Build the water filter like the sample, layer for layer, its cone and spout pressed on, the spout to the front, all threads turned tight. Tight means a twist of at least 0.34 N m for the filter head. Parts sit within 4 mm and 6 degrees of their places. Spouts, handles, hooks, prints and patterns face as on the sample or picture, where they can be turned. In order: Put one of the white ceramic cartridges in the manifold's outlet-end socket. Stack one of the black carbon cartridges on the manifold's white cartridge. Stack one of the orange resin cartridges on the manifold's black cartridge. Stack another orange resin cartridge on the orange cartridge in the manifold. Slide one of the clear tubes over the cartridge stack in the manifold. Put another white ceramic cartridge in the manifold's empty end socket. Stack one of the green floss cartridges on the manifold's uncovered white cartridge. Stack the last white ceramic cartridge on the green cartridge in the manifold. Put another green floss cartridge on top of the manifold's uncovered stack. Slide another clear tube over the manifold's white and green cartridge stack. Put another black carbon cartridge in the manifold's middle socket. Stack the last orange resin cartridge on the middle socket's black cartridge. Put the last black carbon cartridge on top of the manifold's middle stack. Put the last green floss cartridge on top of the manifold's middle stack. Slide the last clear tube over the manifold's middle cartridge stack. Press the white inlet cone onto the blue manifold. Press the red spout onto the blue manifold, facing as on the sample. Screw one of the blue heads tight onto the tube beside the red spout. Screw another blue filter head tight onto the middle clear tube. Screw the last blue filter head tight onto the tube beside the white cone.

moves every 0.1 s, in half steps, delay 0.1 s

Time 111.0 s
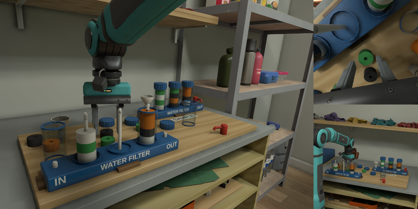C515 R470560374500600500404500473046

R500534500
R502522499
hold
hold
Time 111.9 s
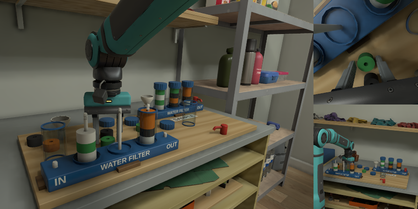C515 R470565374500600500404500473035

R501498498
R500484494
R499460487500498500493
R497428472500494500504
R494402453500488500500
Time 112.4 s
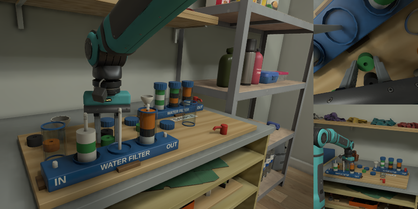C515 R470562373500600500404500473035

R492386433500484500500
R490378422500480500500
R490378417498478499500
R489378413498478499500
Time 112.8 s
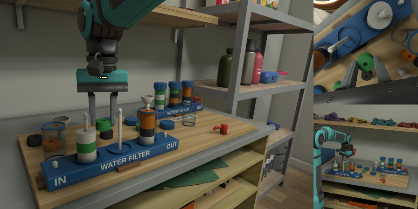C515 R469545363500600501406500465035

R489400408498478499500
R489434404499476502500
R490468416499478502500
R495488444
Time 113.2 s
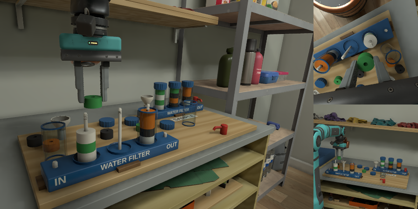C515 R467531351500600501411501455035

hold
hold
hold
hold
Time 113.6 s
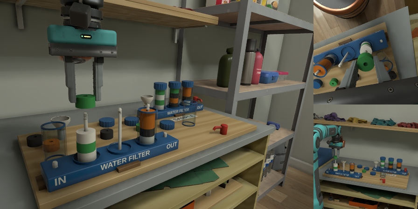C515 R466530344500600500414500449035

R501506498
R501516498
R501524498
R501528498
R501544498
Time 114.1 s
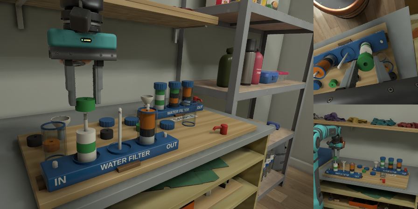C515 R466532344500600500414500449035

R501558498
R501556498
R500542500
hold
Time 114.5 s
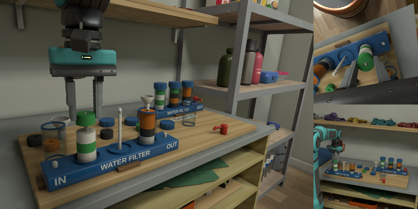C515 R466541344500600500414500449035

R501508498
hold
hold
hold
